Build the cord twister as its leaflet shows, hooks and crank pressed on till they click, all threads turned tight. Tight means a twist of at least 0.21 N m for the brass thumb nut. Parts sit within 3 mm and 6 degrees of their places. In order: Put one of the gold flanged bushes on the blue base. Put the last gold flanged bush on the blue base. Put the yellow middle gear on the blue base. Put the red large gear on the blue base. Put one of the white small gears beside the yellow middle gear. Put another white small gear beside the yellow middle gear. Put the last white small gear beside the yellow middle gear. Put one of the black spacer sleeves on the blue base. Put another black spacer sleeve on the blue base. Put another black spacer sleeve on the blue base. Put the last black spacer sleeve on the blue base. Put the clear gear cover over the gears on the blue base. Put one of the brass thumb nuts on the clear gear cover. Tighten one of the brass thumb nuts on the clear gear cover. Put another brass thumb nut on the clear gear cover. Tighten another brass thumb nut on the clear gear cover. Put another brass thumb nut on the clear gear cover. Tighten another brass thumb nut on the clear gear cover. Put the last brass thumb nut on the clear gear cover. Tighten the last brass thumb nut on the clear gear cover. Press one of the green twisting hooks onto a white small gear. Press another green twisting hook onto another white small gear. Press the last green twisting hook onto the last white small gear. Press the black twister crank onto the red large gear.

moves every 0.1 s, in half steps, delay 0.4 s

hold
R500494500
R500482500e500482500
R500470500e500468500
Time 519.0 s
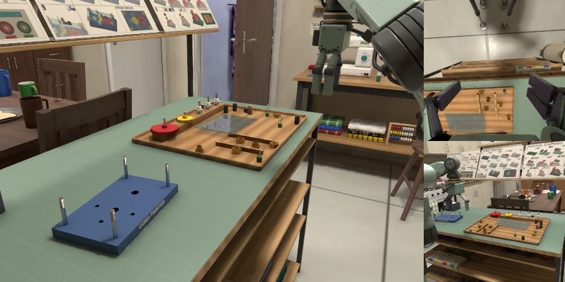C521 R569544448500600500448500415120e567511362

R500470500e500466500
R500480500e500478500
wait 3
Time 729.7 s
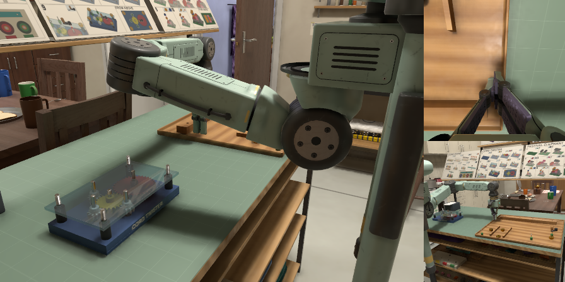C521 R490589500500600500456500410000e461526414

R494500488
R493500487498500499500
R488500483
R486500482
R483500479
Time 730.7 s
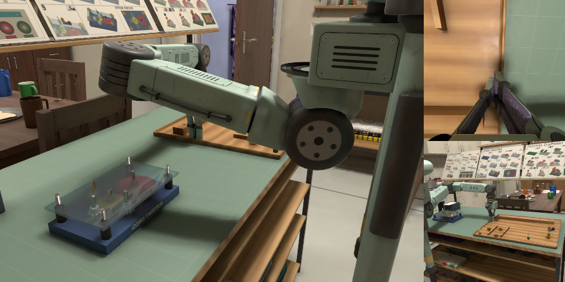C521 R486591493500600500456500410000e458526407

R481500478
R481500478499502502500
R480500477
R480500480
R480500480
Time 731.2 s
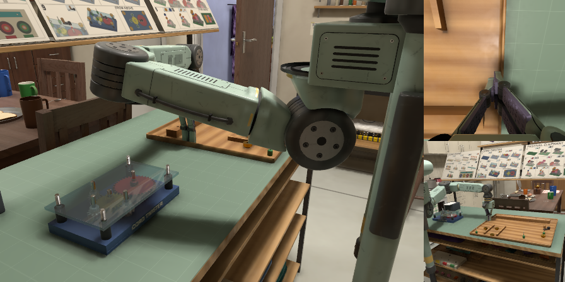C521 R481591487500600500455500411000e457526400

R481500478500502500500
R481500478
R481500478
R481500478
R483500479
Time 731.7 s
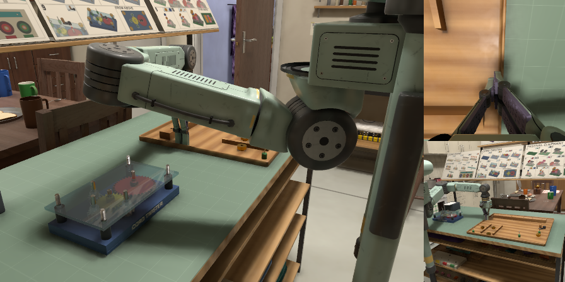C521 R477591482500600500454500411000e456526394

R487500485
R492500491
hold
R498500499
R502500507
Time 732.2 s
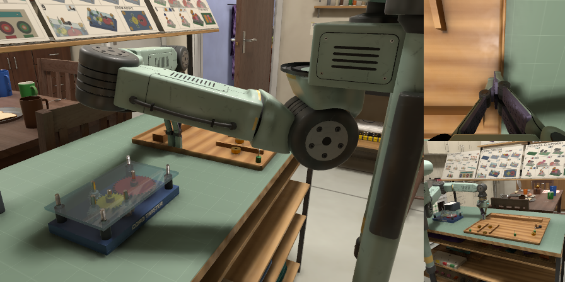C521 R472591477500600500454500411000e456527388

R506498515500502500500
R509486517
R507472513
R505462509
R504458505
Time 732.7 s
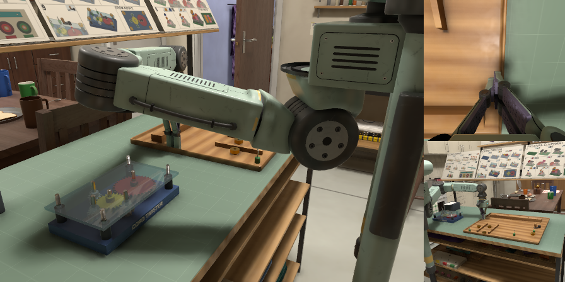C521 R472591478500600500453500412000e456527389

R502468504
R500480503
hold
hold
hold
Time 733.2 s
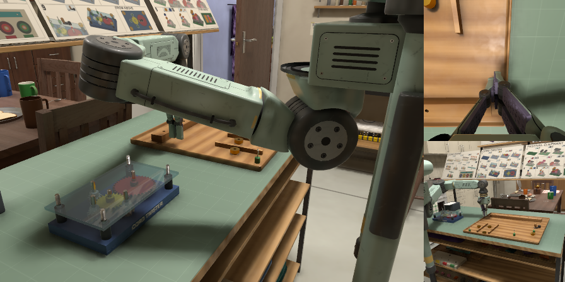C521 R474582480500600500453500412000e457523391

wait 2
R523498503500474500540
R545494507500448500540
R560492511500434500540
R567494511500428500540e505494529
R569494512500426500533e504498534
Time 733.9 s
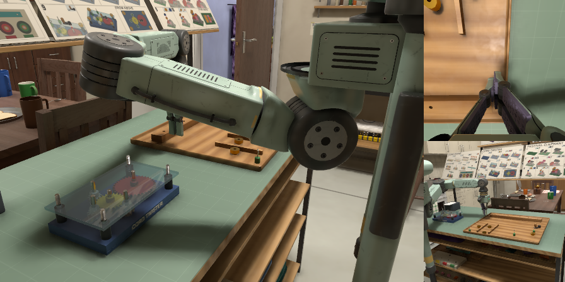C521 R474581480500600500455500411000e457521392

R569494512500424500500e505502536
R570492514500424500500e507502540
R569494512500424500500e509496537
R569494512501424498500e508506542
R566494513501426498500e512496540
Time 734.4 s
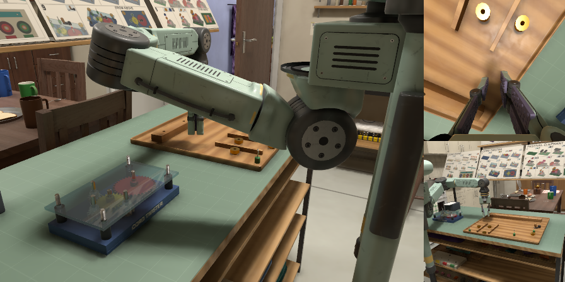C521 R491579483499600500517500401033e459518400

R567494514500424500500e513500545
R564496512500428500500e513506545
R551508509501442498500e512506537
R534520506500460500500
R519522502500480500500
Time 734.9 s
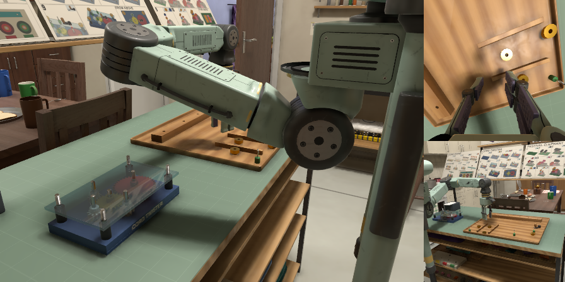C521 R509578486500600500576500435044e462518411

R507516500
hold
R500502500
hold
hold
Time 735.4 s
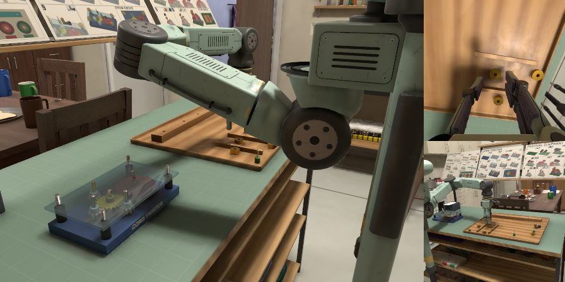C521 R520581488499600500595501469044e464519417

hold
R500518503500500497492
R502532504
R502536504
R502528501
R501522498
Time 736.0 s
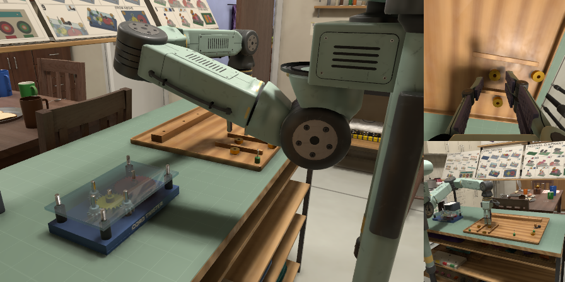C521 R520583488500600500595500468044e464520417

R500516500
hold
hold
R500500500500500500482
R500500500
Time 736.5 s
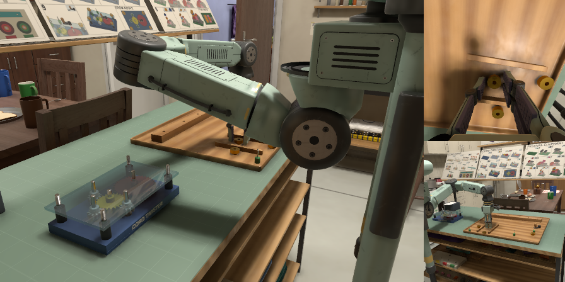C521 R520590489501600500595499469036e463523418

hold
hold
hold
hold
hold
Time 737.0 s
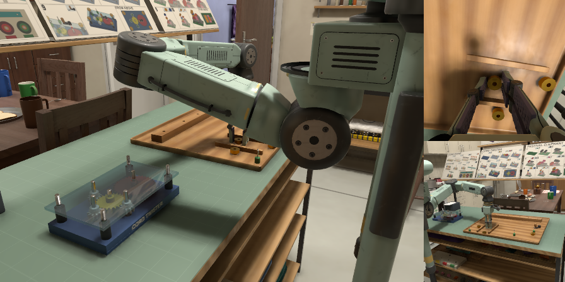C521 R520590489501600500595499469026e463523419

hold
R496476495500496500500
R489450484500488500500
R478434463500470500500
R470430444498452499500e487474432
R464428432498442499500e483488421
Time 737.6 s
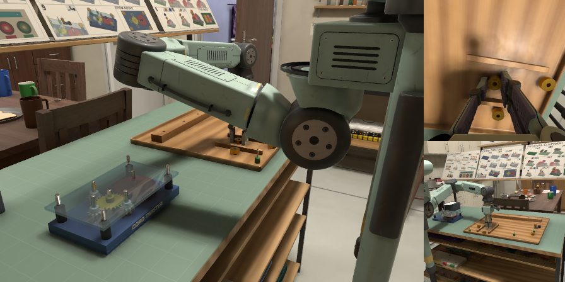C521 R520590489501600499595499469025e463522418

R460432427497440500500e487482415
R457440421497438500500
R455448417497434500500e496486401
R454462419497432500500e495506405
R454472419498428499500e504502400
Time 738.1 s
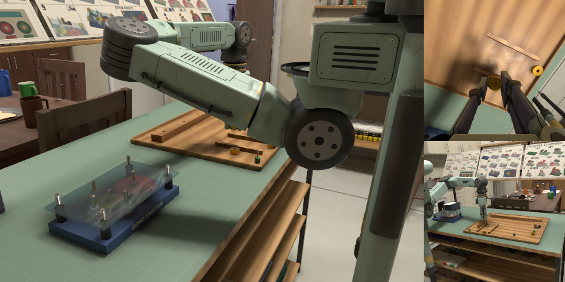C521 R513572476501600501600499505025e460516399

R457484419498426499500e516490391
R453492413499424502500
R453498413497428500500
R451500412498426499500
R453498413498426499500
